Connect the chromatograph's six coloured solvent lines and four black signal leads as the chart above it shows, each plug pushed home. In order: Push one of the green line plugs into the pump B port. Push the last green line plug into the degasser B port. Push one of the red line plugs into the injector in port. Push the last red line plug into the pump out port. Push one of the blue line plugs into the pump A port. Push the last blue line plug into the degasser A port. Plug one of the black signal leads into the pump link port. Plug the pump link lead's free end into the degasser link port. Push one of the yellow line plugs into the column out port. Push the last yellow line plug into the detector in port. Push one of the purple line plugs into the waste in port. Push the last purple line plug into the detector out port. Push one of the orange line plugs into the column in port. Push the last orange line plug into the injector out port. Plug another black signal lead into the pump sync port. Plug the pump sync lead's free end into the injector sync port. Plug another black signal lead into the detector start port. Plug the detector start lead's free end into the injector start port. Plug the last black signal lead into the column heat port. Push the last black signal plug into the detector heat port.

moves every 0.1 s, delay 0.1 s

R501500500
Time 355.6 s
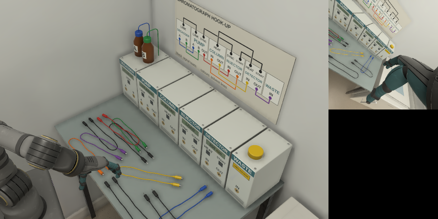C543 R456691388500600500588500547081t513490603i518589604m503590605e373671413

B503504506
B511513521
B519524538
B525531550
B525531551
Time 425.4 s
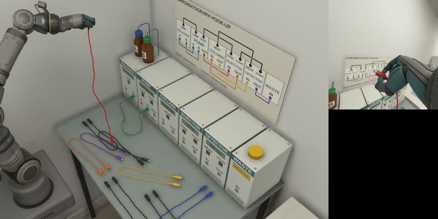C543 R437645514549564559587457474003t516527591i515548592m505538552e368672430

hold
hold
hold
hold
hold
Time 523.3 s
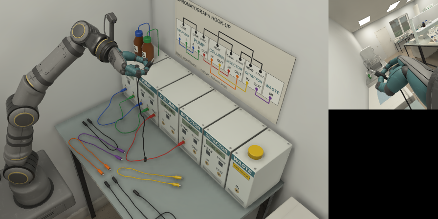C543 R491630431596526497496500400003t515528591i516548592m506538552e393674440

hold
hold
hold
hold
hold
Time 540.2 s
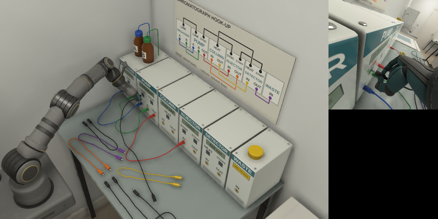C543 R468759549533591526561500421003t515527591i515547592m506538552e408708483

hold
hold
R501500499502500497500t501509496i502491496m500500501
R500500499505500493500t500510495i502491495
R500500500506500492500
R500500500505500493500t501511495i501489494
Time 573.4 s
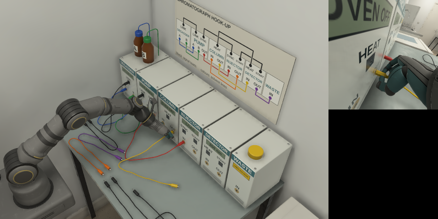C543 R505776508541586531560500420001t514530589i515549591m506538553e422700462

hold
R502499503
R501499501
R499499500
R498499498
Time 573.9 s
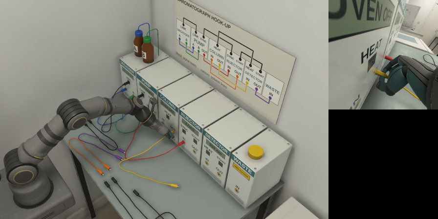C543 R505776508541586531560500420001t514530590i515549591m506538553e422700462

hold
R499499499500500500500
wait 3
R500499500499500501500t502510495i502490494
R500499500499500502500t499500500i500499500
R500499500498500503500t500499500i500501500
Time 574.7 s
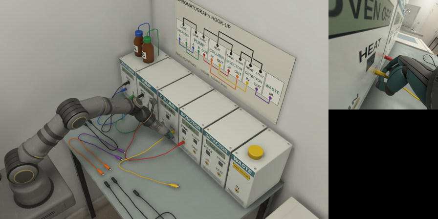C543 R504776507541586530560500420002t515529590i515549592m506538553e421700462

R500499500498500504500t500498500i500501500
R499498499497500504500t500498499i500501499
R498497498t500497499i500502499
R495494496498500503500t500494500i499506499m500499504
R493491495498500503500t500496501i499506500m500500505
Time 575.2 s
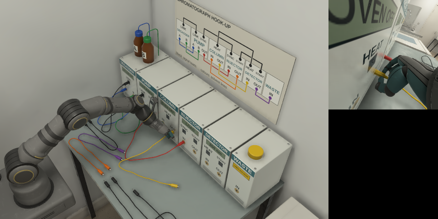C543 R504775507537589528560500420008t515525589i515553591m506538553e422700461

R494492495i500504500m500500506
Ri500501500m500500505
Rm500499504
Ri500499500m500499503
Rm500500502
hold
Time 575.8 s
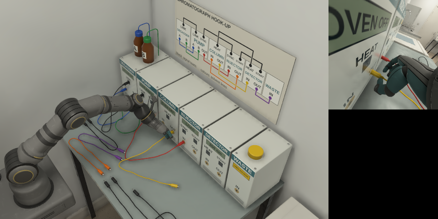C543 R502773506535590526560500420011t514523590i515556591m506537562e421698460

R500499499
R496498496t500503499i500498499
R491497492499500500500t499500500i499500500
R484495484498501501500t500503499i500497499
R478493475497503501500t500499501i500500501
R474491461496509502500
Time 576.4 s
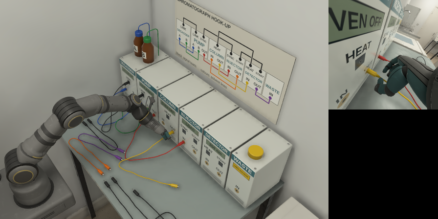C543 R498772502535590525560499420009t514525590i515554591m506537562e418694458

R473491449496515502500
R480493439497522502500
R491496433498528502500
R503500430501532501500
R512504431503535499500
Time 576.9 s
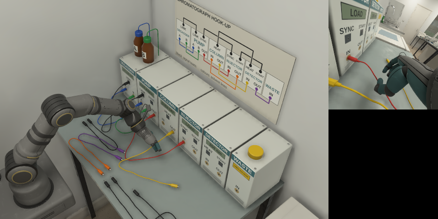C543 R492770480538592512536498407010t514523591i515555592m506537562e414687452

R517509432503536498500
R518515435503535497500
R516523445501533497500
R513528458500529496500
R509530471499525496500
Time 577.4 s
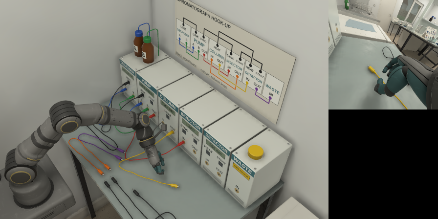C543 R499776456543590497492501400010t514523591i515555592m506537562e422694450

R506527482499520496500
R503521490499513497500
R501515495499508498500
R500509498
hold
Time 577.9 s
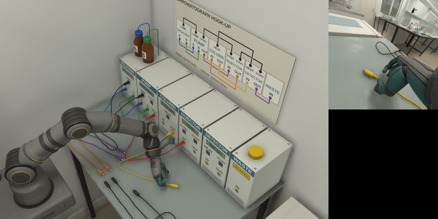C543 R501784451545588488473500404010t514523591i515555592m506537562e427701452

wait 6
R500500500
hold
hold
R504502499
R508503498
R513506496
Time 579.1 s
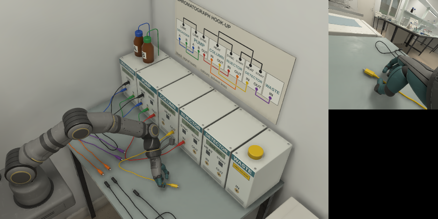C543 R502785451545588487473500404010t514523591i515555592m506537562e428702452

R515508495
R515510495
R513510496
R510509497
R507507497
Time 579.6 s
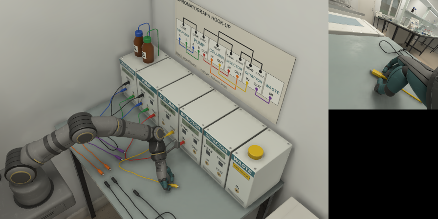C543 R507789450545588487473500404010t514523591i515555592m506537562e431708452

R505504498500500500500
hold
hold
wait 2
Rt500505500i500495500
R500501500
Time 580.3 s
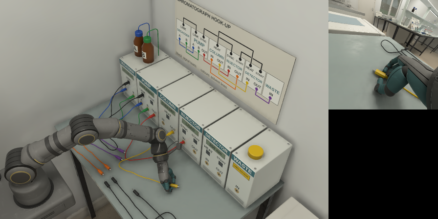C543 R508789449545588487473500404010t514524591i515555592m506537562e431709452

Ri501495500
Ri501495500
Rt499498500i500499500
Rt499500498i500497498m500500499
Rt500503498i501495497m500500497
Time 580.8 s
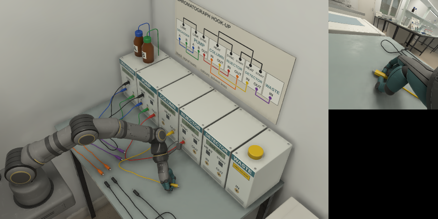C543 R508789449545588487473500404004t515527590i515550592m506537562e431709452

Rt501505497i501495497
R500498500t501504499i501496499m500500497
R500495500t500502500i500498500m500500497
R500489500
R500484500m500500497
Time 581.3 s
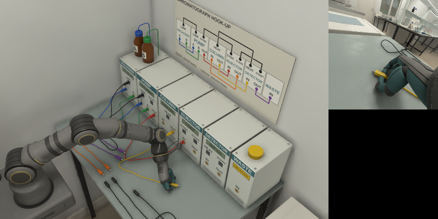C543 R508789449545588487473500404004t515527590i515549592m506537558e431708452

R500480500t500504499i500497499
R500477500
R500480500
R500486500
hold
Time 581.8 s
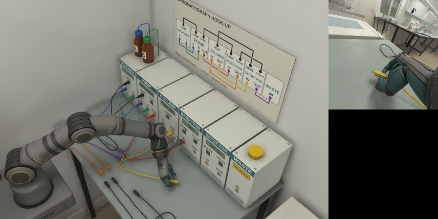C543 R508782449545588487473500404003t515528590i515549592m506537555e429705451

hold
hold
hold
R503496501500496501500t501504499i501495498
R507491502501492502500t501506498i501493497
R516486504502483502500m500501499
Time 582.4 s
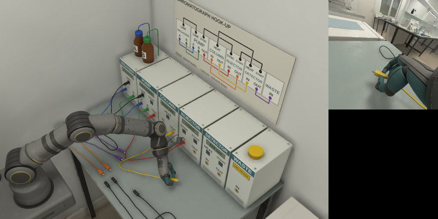C543 R508780450545589488474500403003t515528590i515549592m506537555e429704451

R527484507504475502500t501507497i501493496m500501498
R541486511504468500500
R551491515505464498500
R553496516503462497500t501509496i502492495
R549500516500461497500t501510496i502490495
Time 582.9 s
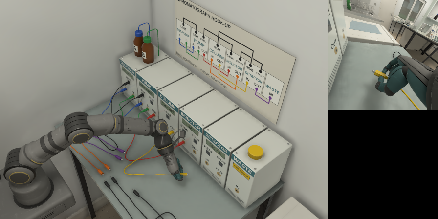C543 R521776454544589508509505401003t515528590i515548592m506538553e430704447

R539501515498462497500t501511495i502489494
R530502513496464497500t501512494i502488493
R521501511497472498500t502514493i502487491m500500499
R514501508497482498500
R508500505i502487492
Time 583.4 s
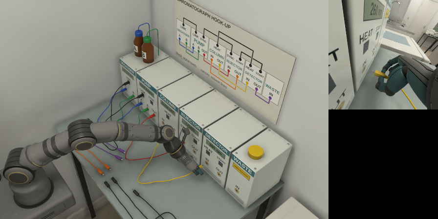C543 R534776460539589525552501415002t515528590i516547591m506538553e432707443

R504499503499496499500t502510496i502491495
Rt501506497i501494497
Rt501506498
hold
hold
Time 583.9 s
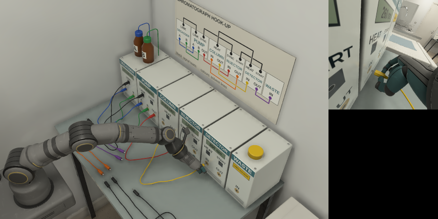C543 R535776461538589526556500417003t515528590i515548592m506538552e432707443

hold
R501500500501500500500
R502500501
R503500501
R503500502501500500500
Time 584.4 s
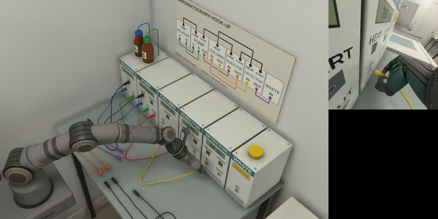C543 R536776461538588526556500417003t515527591i515548592m506538552e433708443

R503500502
R503500502
R503499502
R503499502
hold
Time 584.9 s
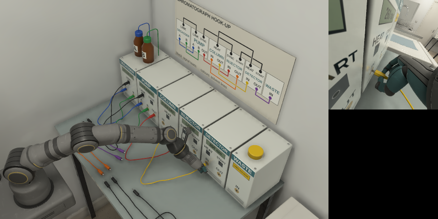C543 R537776462538588527556501417003t515528591i515548592m506538552e433709443

R502500501
hold
Rt502508496
Rt502510495i502492495
Rt502511495i502490495
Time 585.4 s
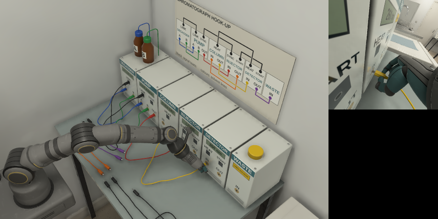C543 R537776462538588527557501417003t515528590i515548592m506538552e433710443

Rt503514493i503487492
R500500501501499497500t503519489i503482488
R500500501502498495500t504520488i504482487
R500499501503498495500
R500499502503498496500t503519489i503484489
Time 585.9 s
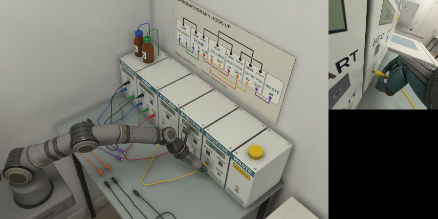C543 R537776463541586529558500418002t515528590i516547591m506538552e433708443

R501499502502499497500t503517491i503486491
Rt503519489i504484489
R502499504t503520488i504482487
R503499505
R504499506
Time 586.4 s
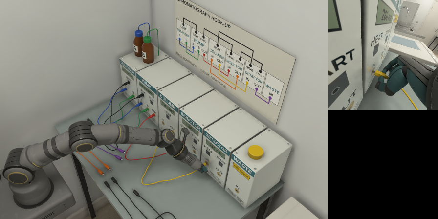C543 R537776463543585531558500419002t515529590i515547591m506538552e432707443

R504499507t504520488
R505499508
R506499509
R506500509
R507500510
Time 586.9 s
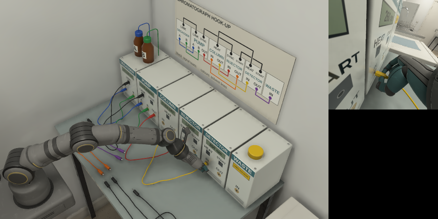C543 R538776464543585531558500418002t514529590i515548591m506538552e433709444

hold
hold
R502499504
R500499502
R499499500
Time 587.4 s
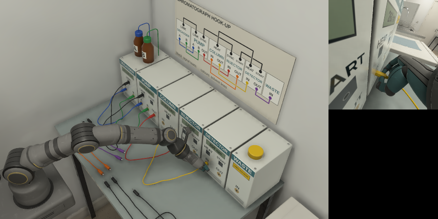C543 R539776464543585531558500418002t514529590i515548592m506538552e433710444

R498499499
hold
hold
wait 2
R500499500499500501500t503515491i503486491
R500499500498500503500t501506498i501495498
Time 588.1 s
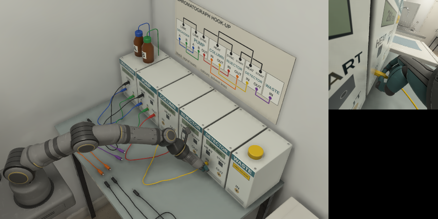C543 R539776464543585531558500419002t515529590i515548592m506538552e433709443

R500499500498500504500t500499500i500501500
R500499500498500504500t500499500
R499499500498500504500t500498499i500501499
R498497499498500503500t500498499i500501499
R495494497497500503500t500495500i499506499m500500502
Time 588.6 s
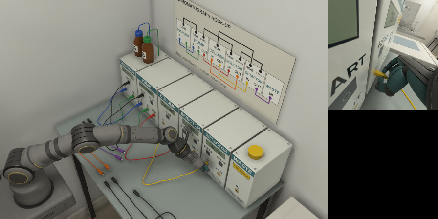C543 R538776464539587529558500419005t515526590i515550592m506538552e434710443

R493491495t500494501i499508500m500499505
R494492495498500502500t500497501i499506500
Ri500502500m500500505
Rm500500505
hold
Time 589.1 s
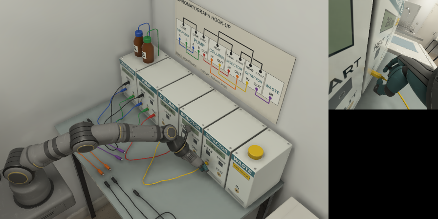C543 R537774462537589526558500419013t515522591i514557591m506537558e433708442

Rm499499503
hold
R499499500m500500501
R495498498t500503499i500497499e496493502
R490497494t500501499i500499500
R480495490500503502500t500504498i501496499
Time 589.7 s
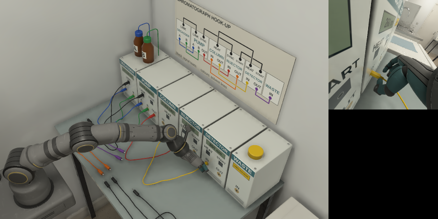C543 R536773462537589526558500419011t515523591i515555591m505537562e432706443

R469493488501507503500t499500500i500500501
R455492491502513506500t500500501
R443492496502518508500t500499501
R435493505503522509500
R432495513503524509500
